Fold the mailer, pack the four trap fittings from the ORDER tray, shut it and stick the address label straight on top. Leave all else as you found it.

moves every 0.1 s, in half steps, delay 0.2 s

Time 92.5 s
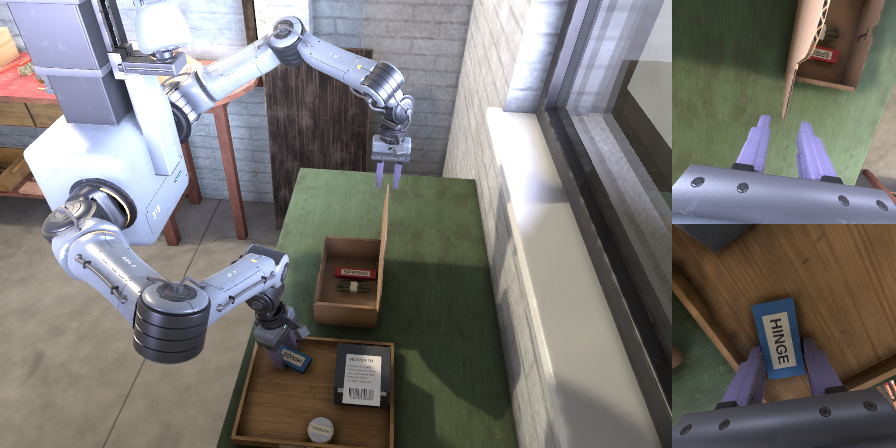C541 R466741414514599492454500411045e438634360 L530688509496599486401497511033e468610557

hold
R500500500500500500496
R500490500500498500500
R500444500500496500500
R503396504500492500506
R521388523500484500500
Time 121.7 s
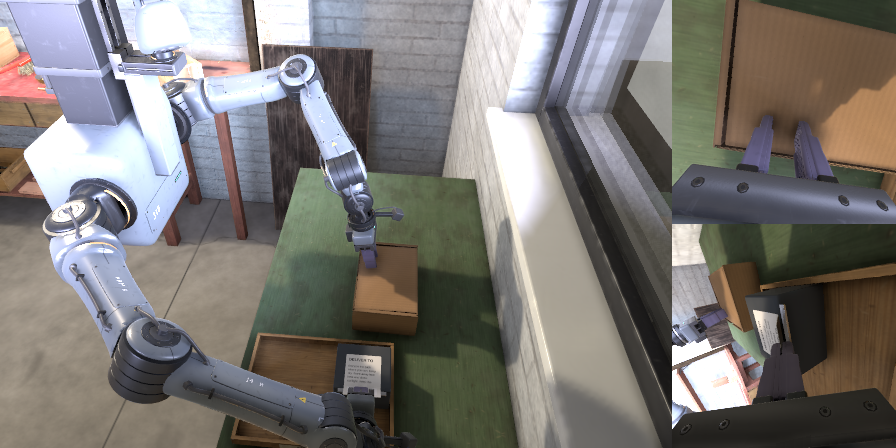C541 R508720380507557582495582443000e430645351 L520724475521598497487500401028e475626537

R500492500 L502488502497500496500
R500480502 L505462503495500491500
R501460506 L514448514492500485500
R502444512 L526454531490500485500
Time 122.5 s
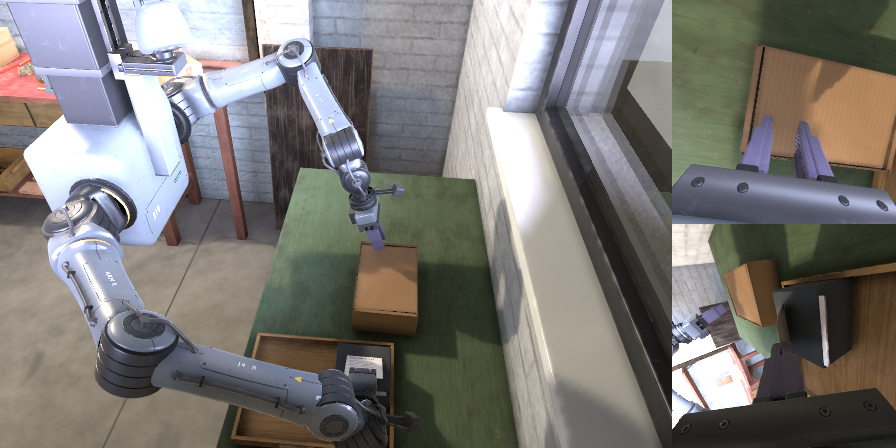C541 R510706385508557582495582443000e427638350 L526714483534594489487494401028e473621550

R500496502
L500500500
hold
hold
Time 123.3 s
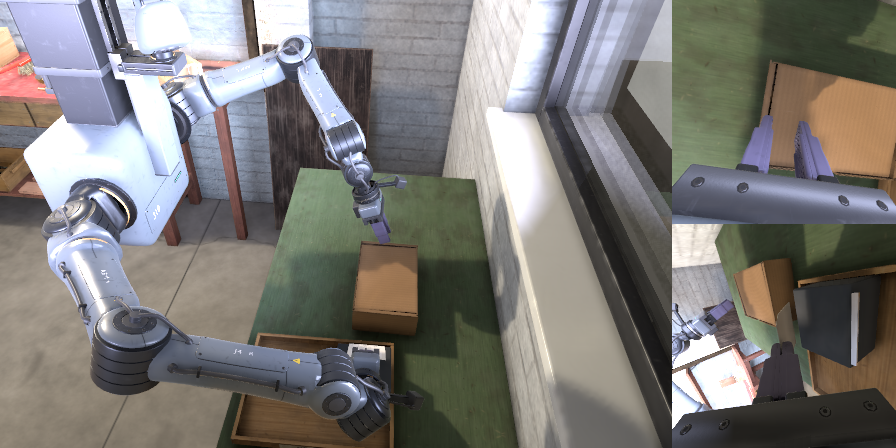C541 R511701390508557582494582443000e426635350 L529713486537592488487492401028e473621556

hold
R500502500
hold
R507498521 L509498509498500498500
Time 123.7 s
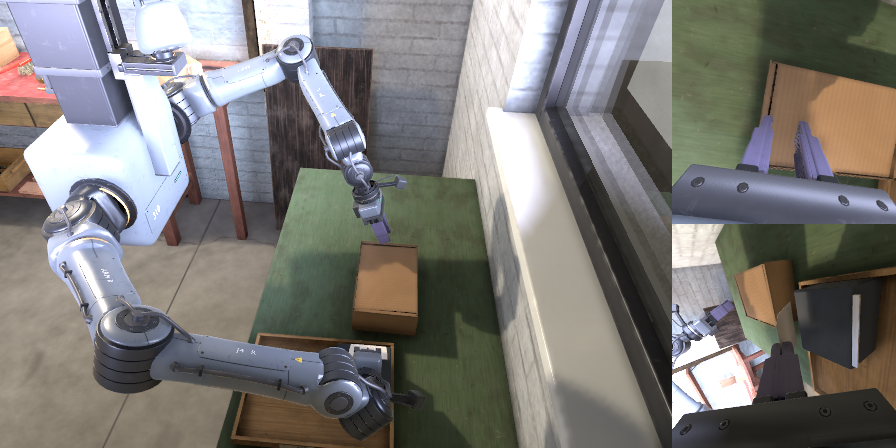C541 R511701390508557582494582443000e427635350 L529713486537592488487492401028e473621556

R519494564 L526494531495500491500e492496533
R528494599500502500500 L530494538494498489500
R531494609 L517496522
R531492605 L503500504498500498500
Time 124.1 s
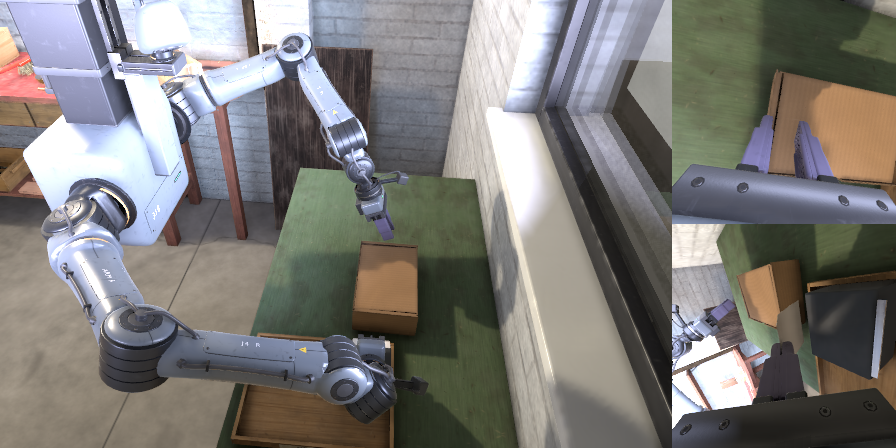C541 R514700399508557582494582443000e428636351 L533712491541590486487491401028e472621559

R531490605500502500500
R531492609
R531492607500502498500
R529496605
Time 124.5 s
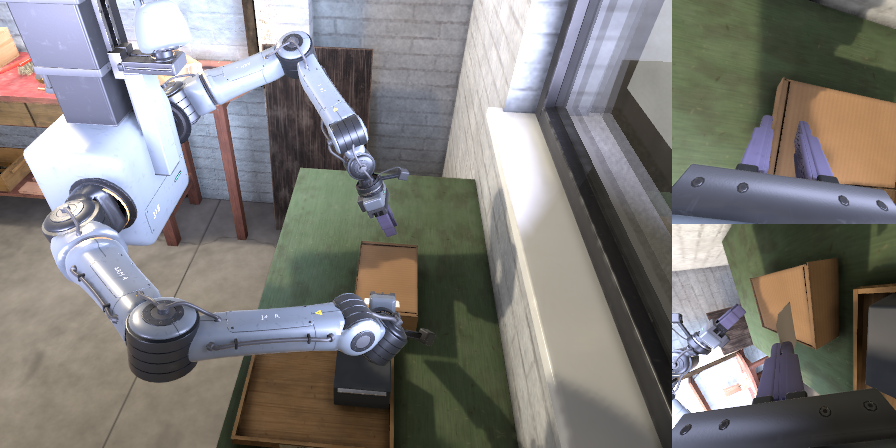C541 R521699423509557581493582443000e435639356 L534712492542589485487489401028e471621562

R525506606500502500500
R521516608
R517528607500502500500
R511528583
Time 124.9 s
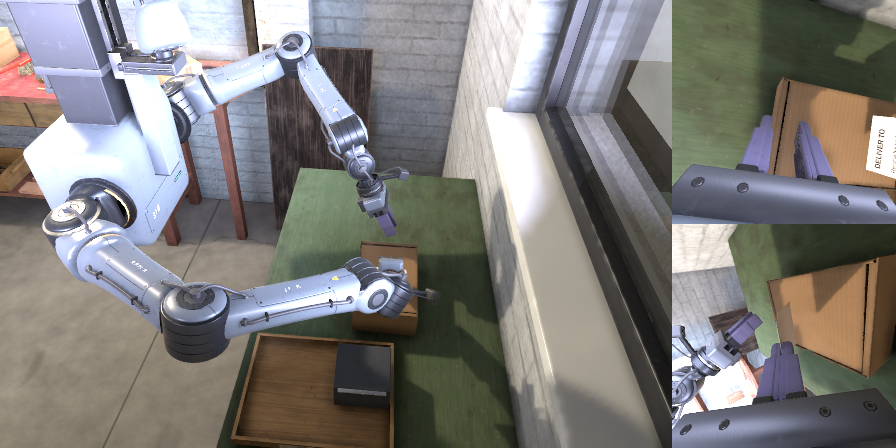C541 R527699447510558581493582443000e444641365 L534712492542589485487489401028e471621562

R505514540
hold
hold
R500500500
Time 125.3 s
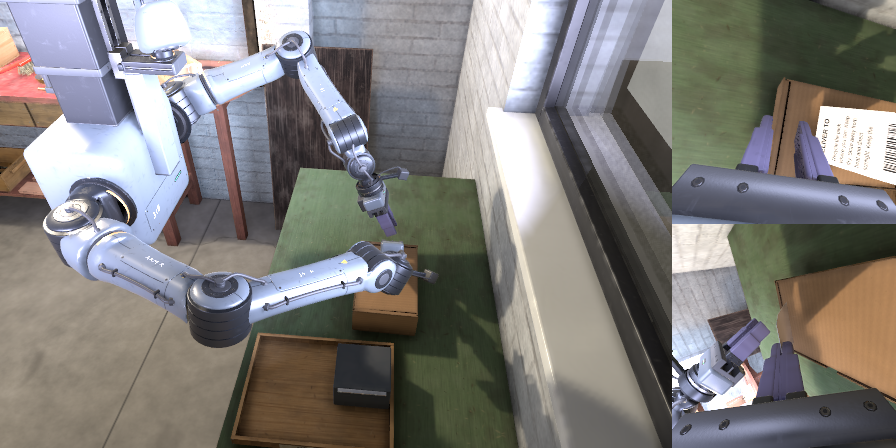C541 R529703461510558581492582443000e450645374 L534712492542589485487489401028e471621562

R498508500 L500500488502500500500
R498522498500498500500 L499498460504500499500
R497534492 L497498438506500499500
R496538482 L497498434508500499500
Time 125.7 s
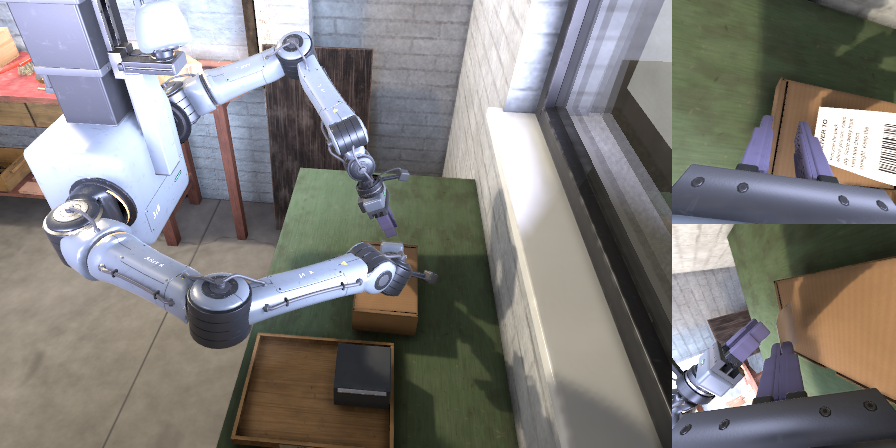C541 R529705461510557581493582443000e450646374 L534712490543589486487490401028e471621561

R494542475 L497500434506500499500
R497544476 L497506434506500499500
R498544482 L497520446508500499500
R498542488 L499542466508500499500e502520443
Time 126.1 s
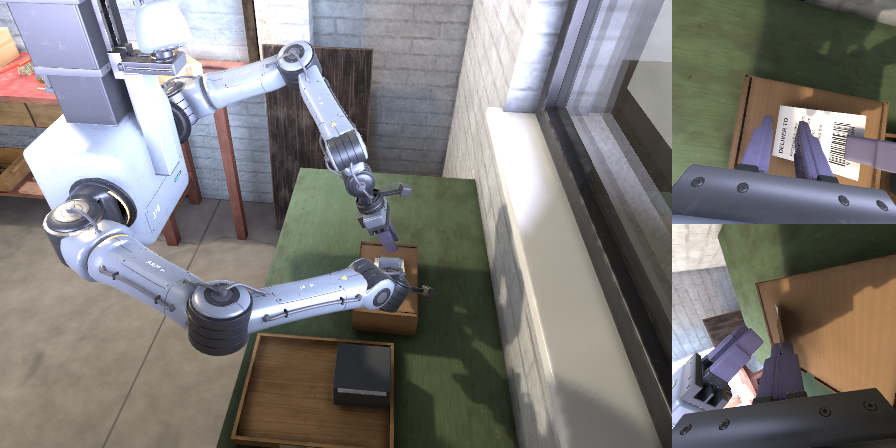C541 R528713457510558581493582443000e450650374 L533712475543590490487495401028e474621546

R499532494e503508504 L500556486e505528463
R500514498 L499552496502498500500
R500498500500498500510 L500536502
L500518502
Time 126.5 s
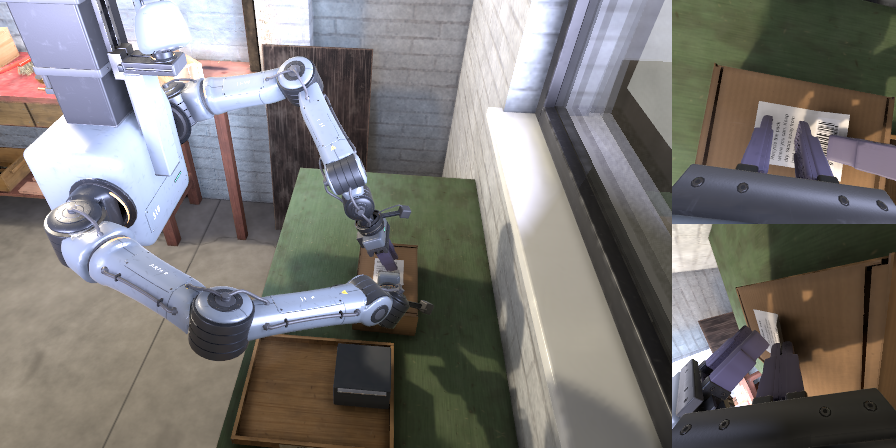C541 R528721455510558581493582443000e450653374 L533721468543590494487500401028e475626534

hold
hold
hold
hold
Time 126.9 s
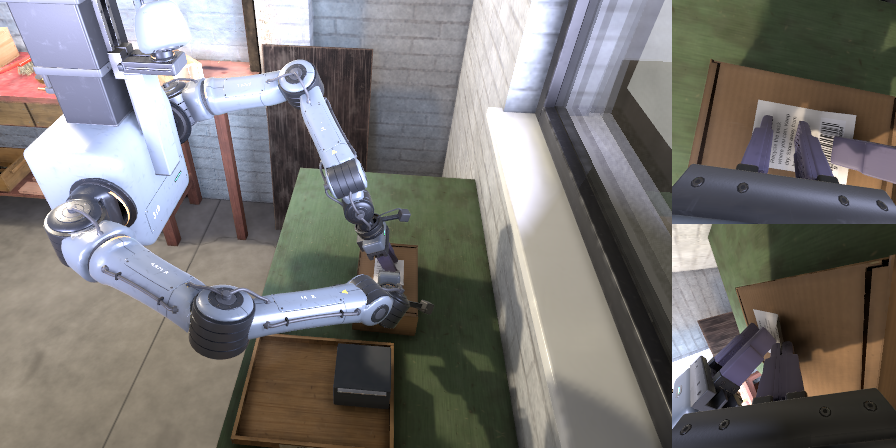C541 R528721455510558581493582443000e450653374 L533723468544590494488499401028e475628533

hold
hold
hold
hold
R498490484
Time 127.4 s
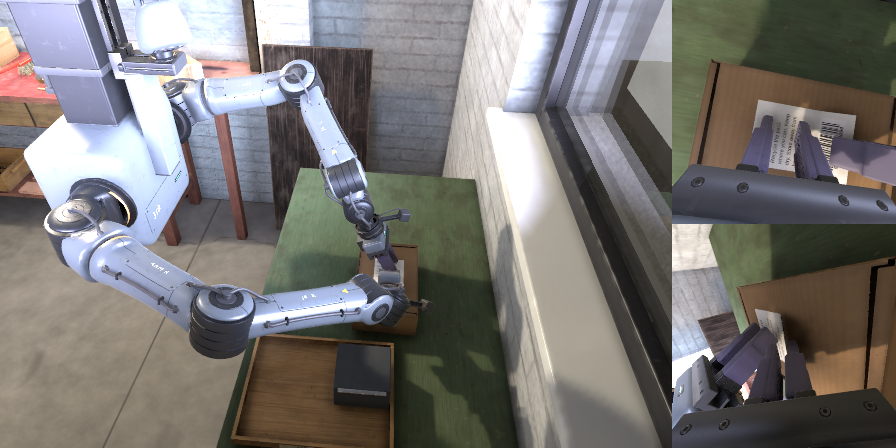C541 R528721455509558581494582443010e450653374 L533723468544590494488499401028e475628533

R494468454
R490450429 L498508502
R490442425 L498494502
R490442431500500500511 L509486491
